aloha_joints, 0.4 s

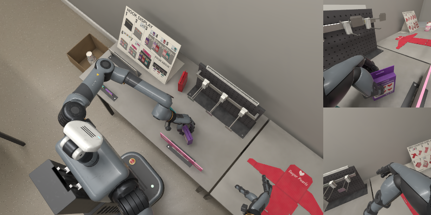R joints -15 54 40 94 -83 68 -161, 480 -473 360, 32 71 -63, 91 -42 -2, 96, tips 17 -13 122, 29 106 123, 6 107 125, -18 107 121. L joints 61 44 -80 98 -135 32 -105, 483 -84 101, -15 -45 -88, -95 32 -1, 30, tips 17 -22 124, 25 -69 125, 6 -69 125, -13 -41 67. Torso joints 696. Base. Camera 176 -340 1584, 19 29 -94, 76 -65 -5
[1.058, 0.760, -1.405, 1.709, -2.353, 0.552, -1.826, 0.31, 0.017, -0.022, 0.124, 0.025, -0.069, 0.125, 0.006, -0.069, 0.125, -0.013, -0.041, 0.067, -0.269, 0.946, 0.703, 1.644, -1.456, 1.185, -2.811, 1.00, 0.017, -0.013, 0.122, 0.029, 0.106, 0.123, 0.006, 0.107, 0.125, -0.018, 0.107, 0.121, 0.696, 0.000, 0.000, 0.000]

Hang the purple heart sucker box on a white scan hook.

[1.059, 0.759, -1.405, 1.708, -2.353, 0.552, -1.826, 0.10, 0.018, -0.032, 0.122, 0.025, -0.062, 0.123, 0.006, -0.062, 0.123, -0.013, -0.041, 0.066, -0.269, 0.946, 0.703, 1.644, -1.456, 1.186, -2.811, 1.00, 0.017, -0.013, 0.122, 0.029, 0.106, 0.124, 0.006, 0.107, 0.125, -0.018, 0.107, 0.121, 0.696, 0.000, 0.000, 0.000]
